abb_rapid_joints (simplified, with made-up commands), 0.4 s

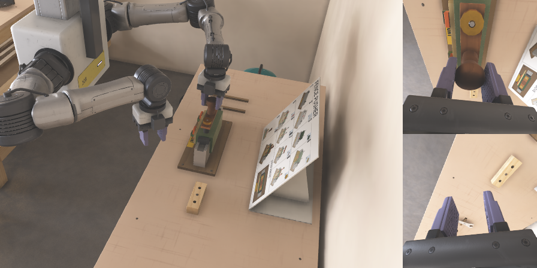R joints 135 62 -123 119 -69 88 100, 419 -320 247, 0 0 -100, 76 65 0, 40. L joints 101 11 -95 86 102 -88 -25, 525 -27 191, 0 0 -100, 99 -16 0, 39. Torso joints 318. Base. Camera 716 -1164 989, -15 76 -63, 97 24 6
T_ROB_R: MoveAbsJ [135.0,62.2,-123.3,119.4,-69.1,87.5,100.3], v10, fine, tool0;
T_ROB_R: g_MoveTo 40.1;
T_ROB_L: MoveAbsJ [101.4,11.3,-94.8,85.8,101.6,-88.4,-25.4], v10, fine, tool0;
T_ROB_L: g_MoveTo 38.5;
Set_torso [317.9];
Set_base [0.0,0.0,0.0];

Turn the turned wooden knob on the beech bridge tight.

T_ROB_R: MoveAbsJ [135.0,62.2,-123.2,119.3,-69.1,87.6,100.2], v10, fine, tool0;
T_ROB_L: MoveAbsJ [99.5,11.4,-92.0,85.8,99.1,-90.6,-75.2], v30, fine, tool0;
T_ROB_L: g_MoveTo 28.6;
Set_base [0.0,0.1,0.0];
